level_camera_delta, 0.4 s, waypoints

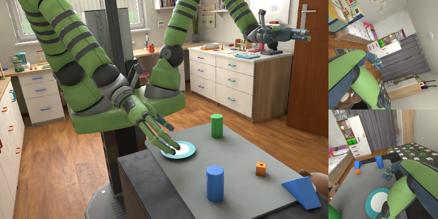R -6 313 601, 69 72 -2, 4 -6 -100, 113, tips 15 -23 142, 23 105 144, 6 105 144. L 380 106 880, -38 -9 -92, -91 -14 39, 118, tips 15 27 141, 23 -110 144, 6 -110 144. Camera 364, -3 36 93, 100 8 0

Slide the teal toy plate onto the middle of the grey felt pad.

R513529500500500500496t500502501i500499500m500499500 L500500500
